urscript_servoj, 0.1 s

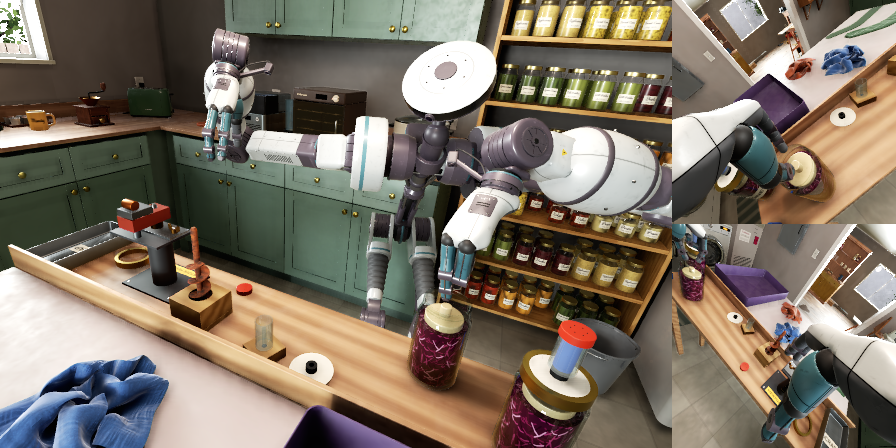R joints -35 68 120 127 103 -97 17, 371 -548 324, 0 0 -100, 100 0 0, 119, tips 21 -14 152, 30 130 154, 6 130 155. L joints 132 34 -78 112 72 -77 49, 717 -44 205, 1 -1 -100, -86 51 -2, 11, tips 21 -35 153, 23 -79 155, 9 -55 80. Torso joints 286. Camera 1233 -229 532, -91 -4 -41, -7 100 7
servoj([-0.6057, 1.1877, 2.0957, 2.2145, 1.8062, -1.6915, 0.3043]) # right
rq_move(0) # right
set_thumb([0.021, -0.014, 0.152]) # right
set_index([0.030, 0.130, 0.154]) # right
set_middle([0.006, 0.130, 0.155]) # right
servoj([2.3028, 0.5957, -1.3609, 1.9482, 1.2636, -1.3371, 0.8521]) # left
rq_move(231) # left
set_thumb([0.021, -0.035, 0.153]) # left
set_index([0.023, -0.079, 0.155]) # left
set_middle([0.009, -0.055, 0.080]) # left
set_torso([0.286])

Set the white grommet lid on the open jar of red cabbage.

servoj([-0.6060, 1.1896, 2.0964, 2.2142, 1.8059, -1.6921, 0.3058]) # right
servoj([2.3048, 0.5958, -1.3597, 1.9451, 1.2689, -1.3381, 0.8484]) # left
rq_move(233) # left
set_thumb([0.022, -0.036, 0.153]) # left
set_middle([0.009, -0.053, 0.088]) # left
